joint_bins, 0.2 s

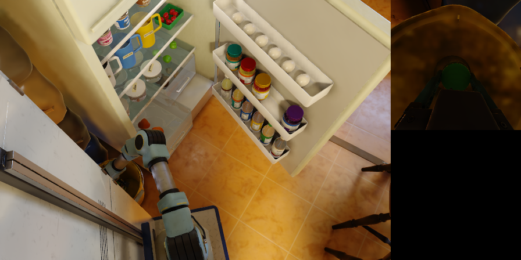R joints -6 87 41 93 -111 33 65, 609 226 206, 18 20 -96, 77 -64 1, 65. Torso joints 301. Camera 72 -191 1736, 44 -4 -90, -19 -98 -4

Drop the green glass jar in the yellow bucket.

130 148 132 113 118 131 121 178 127
